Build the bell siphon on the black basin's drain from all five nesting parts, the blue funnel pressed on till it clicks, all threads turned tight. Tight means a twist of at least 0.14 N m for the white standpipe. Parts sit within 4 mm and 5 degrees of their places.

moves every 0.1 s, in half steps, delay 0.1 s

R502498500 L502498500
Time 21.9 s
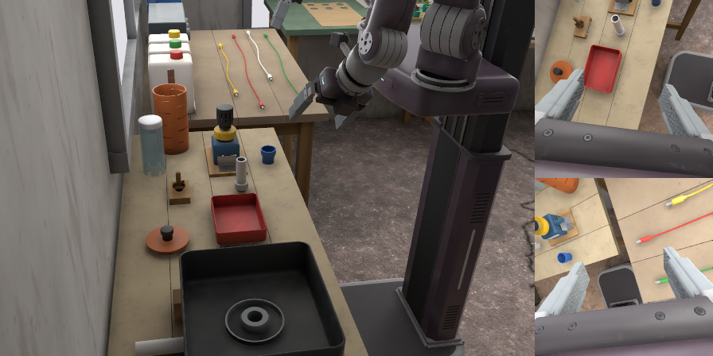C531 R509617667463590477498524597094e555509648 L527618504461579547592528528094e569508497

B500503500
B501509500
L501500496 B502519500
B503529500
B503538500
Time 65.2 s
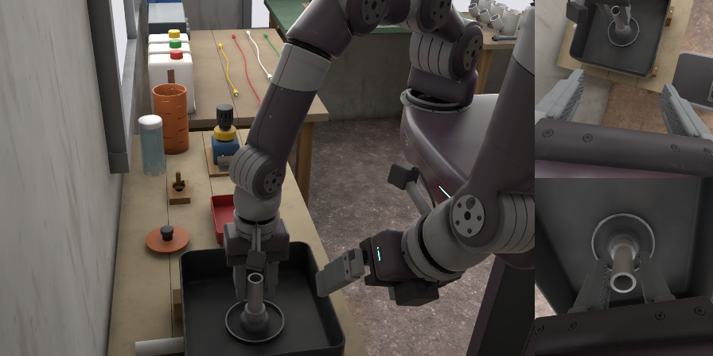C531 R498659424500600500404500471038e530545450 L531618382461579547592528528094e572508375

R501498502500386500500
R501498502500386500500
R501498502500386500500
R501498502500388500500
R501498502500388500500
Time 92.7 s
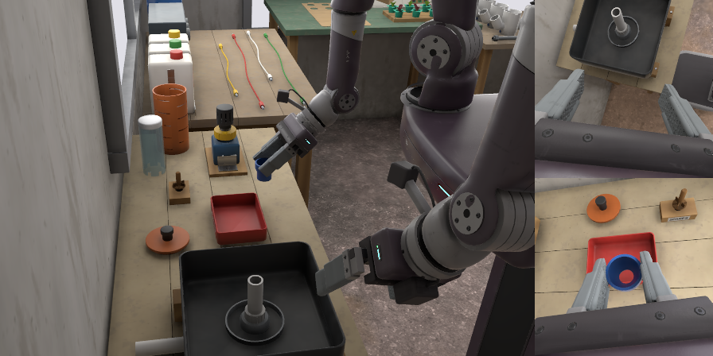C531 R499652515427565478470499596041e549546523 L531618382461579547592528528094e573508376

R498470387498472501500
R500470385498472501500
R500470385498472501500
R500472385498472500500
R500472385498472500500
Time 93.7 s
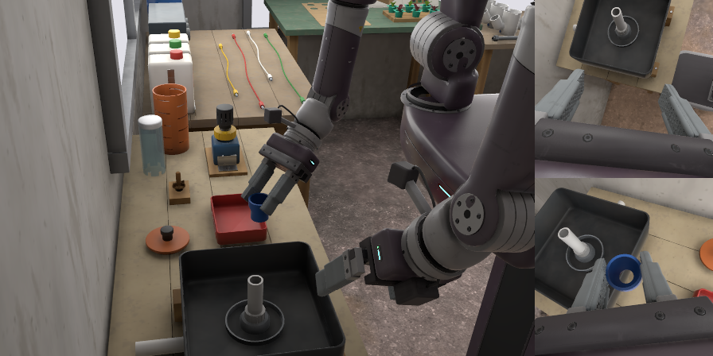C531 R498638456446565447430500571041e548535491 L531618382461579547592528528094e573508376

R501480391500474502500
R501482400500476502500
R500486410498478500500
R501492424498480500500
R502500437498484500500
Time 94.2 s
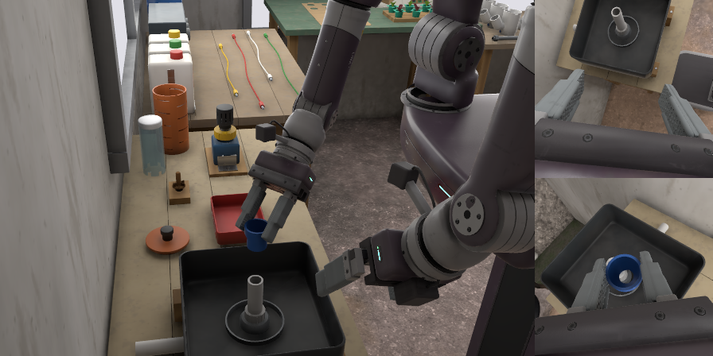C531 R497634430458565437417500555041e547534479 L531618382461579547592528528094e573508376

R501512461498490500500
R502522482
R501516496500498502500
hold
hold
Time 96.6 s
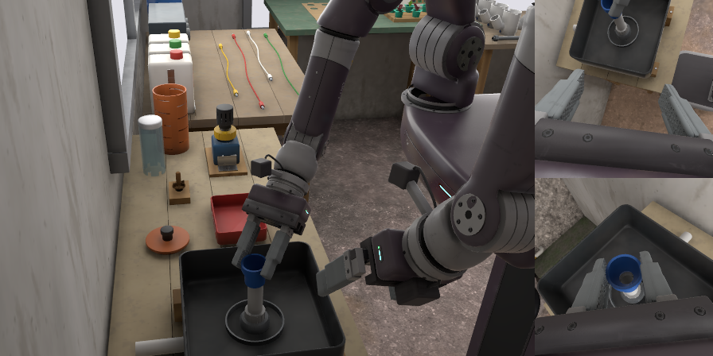C531 R496643419463563432412499548040e542543473 L531618382461579547592528528094e573508376

R507506506
R507496506
R507482506
R503466503
R501464502
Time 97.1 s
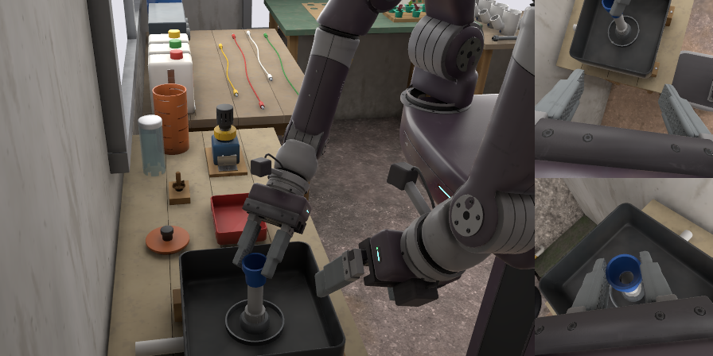C531 R497642420463564433412500548040e543542473 L531618382461579547592528528094e573508376

R500476500
hold
R501498502
hold
hold
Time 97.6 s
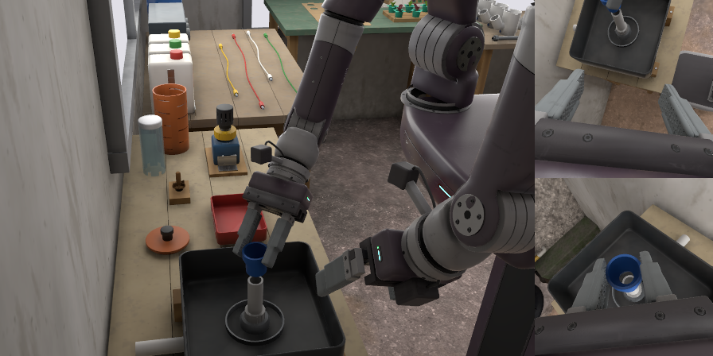C531 R497637420463564433412500548040e544538474 L531618382461579547592528528094e573508376

R503496503495500503500
R503494503490500506500
R503492503490500508500
R501492502492500506500
R503496503495500503500
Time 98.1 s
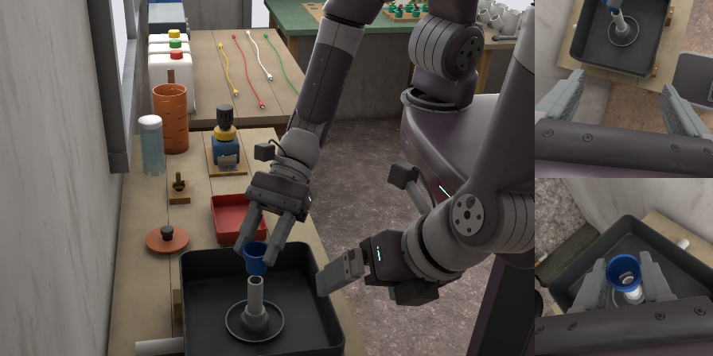C531 R497637420461560430412499548040e544539475 L531618382461579547592528528094e573508376

hold
hold
R501498502
R501500502
R500506502
R500516502
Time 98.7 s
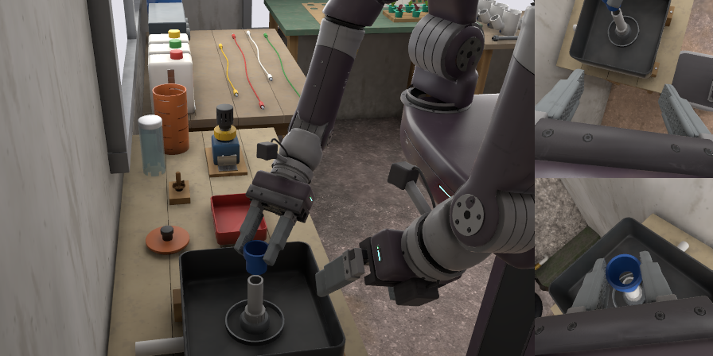C531 R497637420460558429412499548040e544540475 L531618382461579547592528528094e573508376

R500522502
R500522500
R502520500
R501518502
R501514502
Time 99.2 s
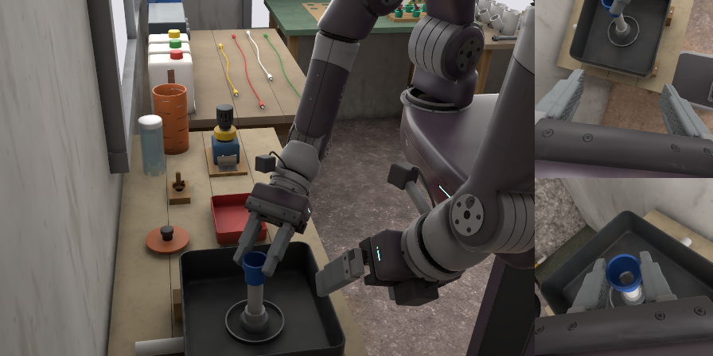C531 R497642420461558429412499548040e542544474 L531618382461579547592528528094e573508376

R501510502
hold
R501500502
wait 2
R503506503
R503516503
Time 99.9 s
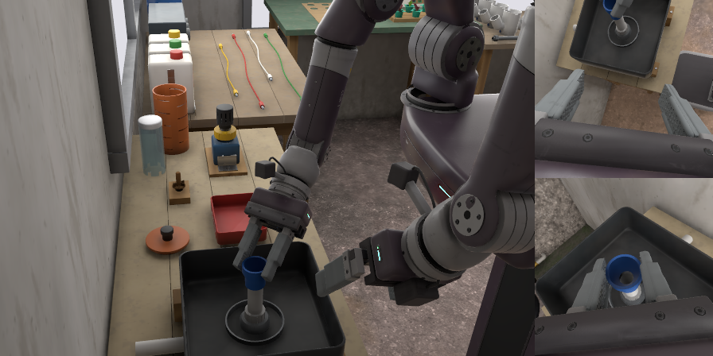C531 R497644420460558429412499548040e541546473 L531618382461579547592528528094e573508376

R501520502
R501520502
R501528502
R501534502
hold
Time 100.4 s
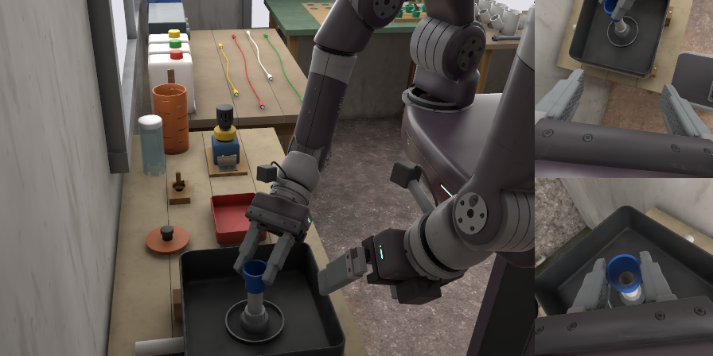C531 R497646420460556427412499548041e540549473 L532618383461579547592529528094e573508376

R501526502
hold
hold
R501514502
R501506502
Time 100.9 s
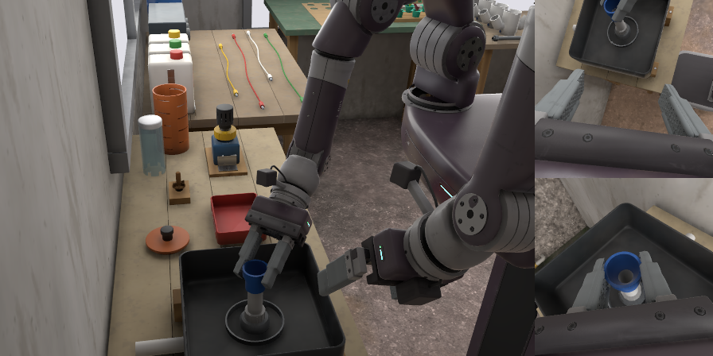C531 R497648420460556427412499548040e540551473 L532618382461579547592528528094e573508376

R501502502e508494502
R501498502e510494502 Le499498496
R501496502
R501494502
hold
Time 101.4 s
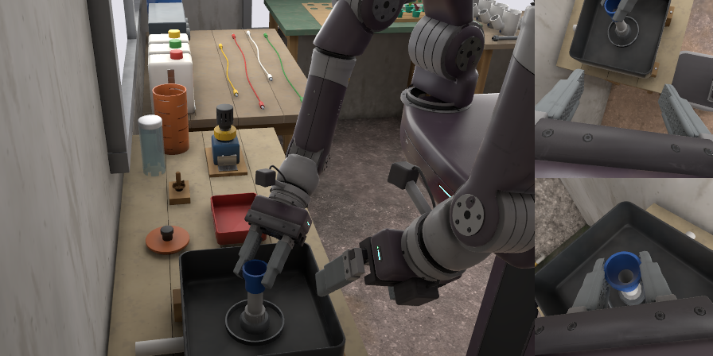C531 R497648420460557428412499548040e541550473 L531618382461579547592528528094e572508375

hold
hold
R503498503500500500500
hold
hold
hold
R501498502
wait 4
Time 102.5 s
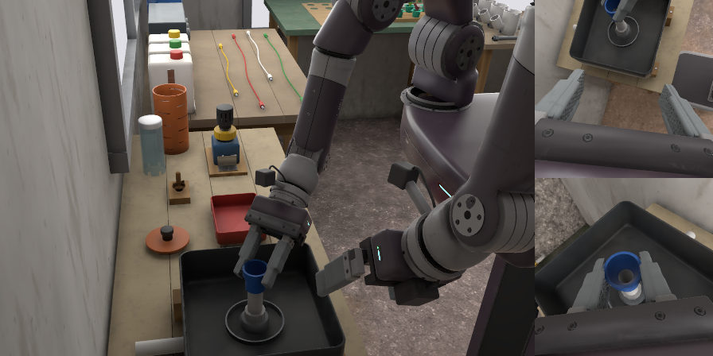C531 R497648420461558428412500548040e541550473 L531618382461579547592528528094e572508375

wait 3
R501498502500500500540
R501498502500500500540
R501498502500500500540
R502500500500500500519
hold
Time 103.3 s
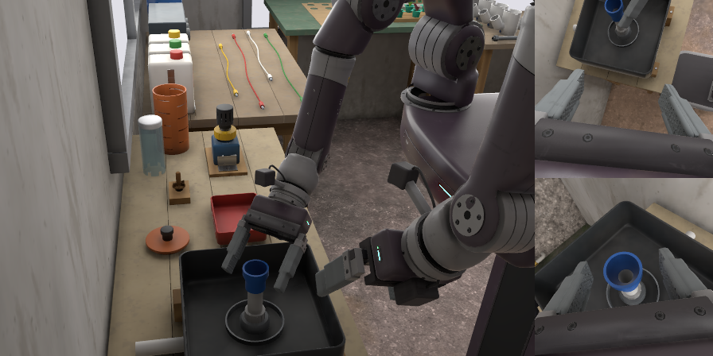C531 R497648420461558428412500548094e541550473 L531618382461579547592528528094e572508375

R501498502
R503496505
R506480512500502500500
R505464522500504500500
R498456545500510500500
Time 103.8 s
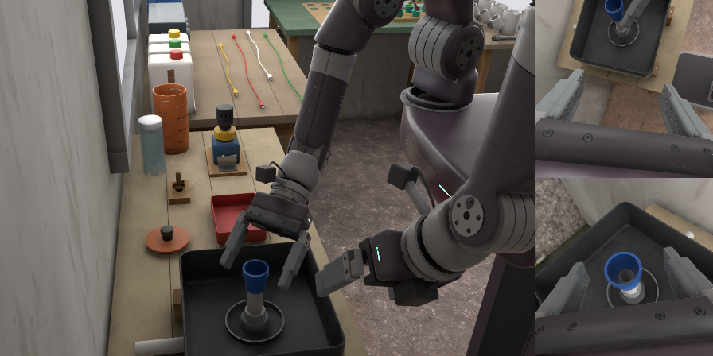C531 R497646421460558429413500549094e541549474 L531618382461579547592528528094e572508375

R488462569500516500500
R477470589500520500500
R470476602500522500500
R465482607500524500500
R463486608500526500500
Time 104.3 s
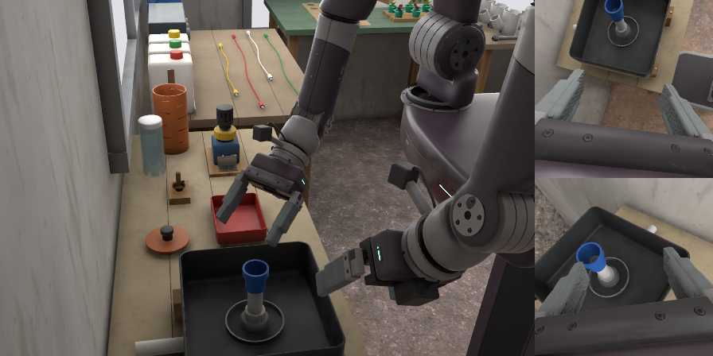C531 R492637442450558436421500562094e544540484 L531618382461579547592528528094e572508375

R461490608500524498500
R461492608502524499500
R461496608502526500500
R460496610500526500500
R460498610500526500500
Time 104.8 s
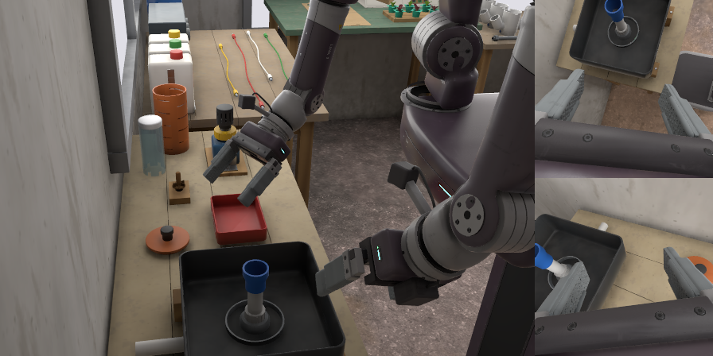C531 R482635469437558448436500577094e543537497 L531618382461579547592528528094e572508375

R458498609502524500500
R458500609502524500500
R461500608500526498500
R458500609500526498500
R458502609502526500500
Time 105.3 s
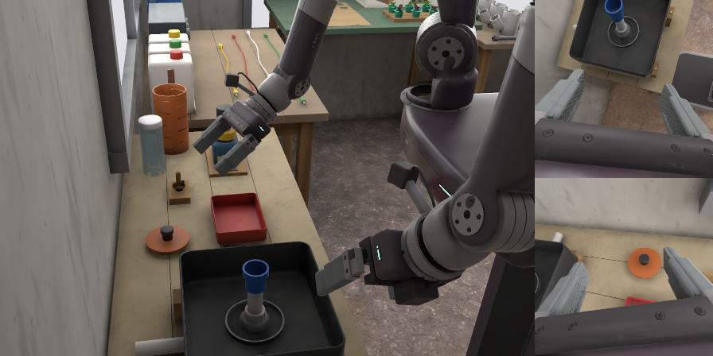C531 R472635497429559462454501589094e540538510 L531618382461579547592528528094e572508375

R461502608502526500500
R461502608500526500500
R458504611500526500500
R458506609502526499500
R458506609502526499500
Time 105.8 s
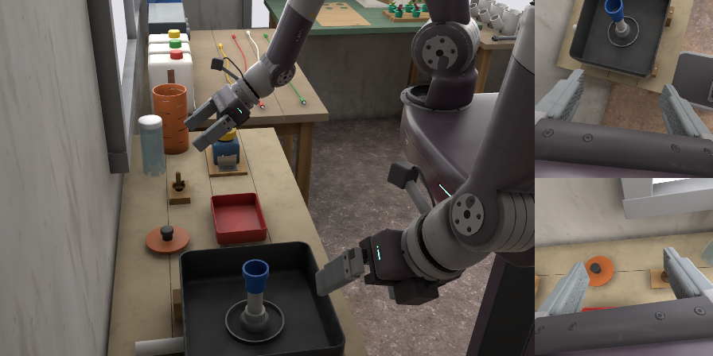C531 R462637525422559478474501597094e537542521 L531618382461579547592528528094e572508375

R459506607502526500500
R459508605502524500500
R460508604500524500500
R461508596500524500500
R466510585502522500500
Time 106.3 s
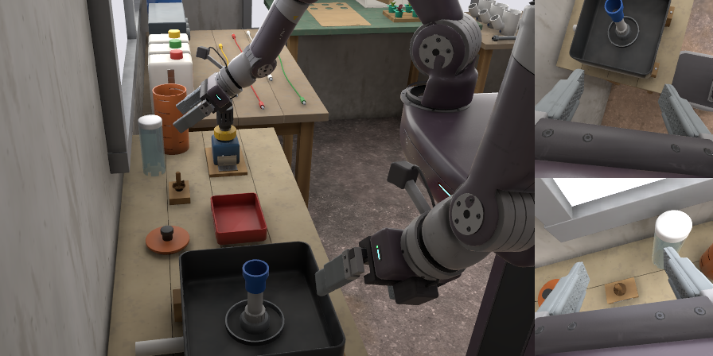C531 R451639552420560495494501600094e533548530 L531618383461579547592528528094e572508375

R469510571502518500500
R471510561502516500500
R477512546502512500500
R482512533502510500500
R490508518
